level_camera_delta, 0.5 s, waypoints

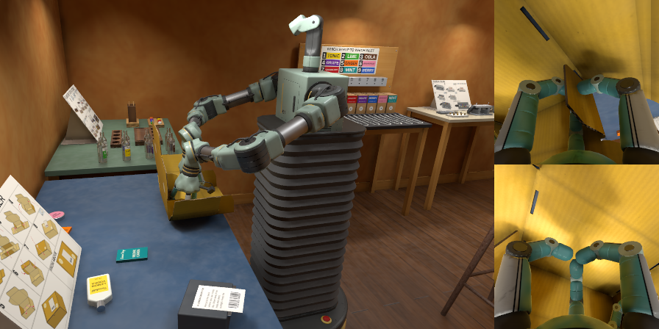R -209 620 1337, -3 100 7, 31 7 -95, 6, tips 0 -14 126, 7 4 122, -9 5 122. L -212 630 1168, -20 98 -6, 31 0 -95, 0, tips 0 10 131, 4 -6 132, -6 -5 132. Base. Camera 660, 2 35 94, 100 -5 0

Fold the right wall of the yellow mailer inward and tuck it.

R541444582483499525530t500488507i515510510m487508510 L502503501500500500509t500484487i482513480m520513480
